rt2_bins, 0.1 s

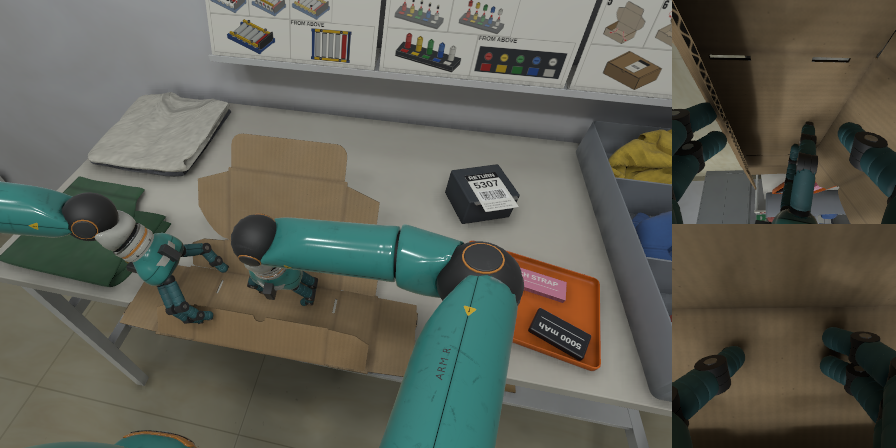R 485 -37 821, 21 -3 -98, 5 -100 4, 55, tips 0 -37 145, 12 35 147, -12 34 147. L 443 91 863, 8 -57 -82, 100 4 7, 84, tips 0 49 146, 12 -55 145, -12 -50 146. Base. Camera 125 -212 1477, 64 14 -76, 20 -98 -1

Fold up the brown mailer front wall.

0 128 128 128 128 128 128 125 128 128 128 128 128 128 128 128 128 128 128 128 128 128 128 116 128 128 128 128 129 128 128 128 128 128 128 128
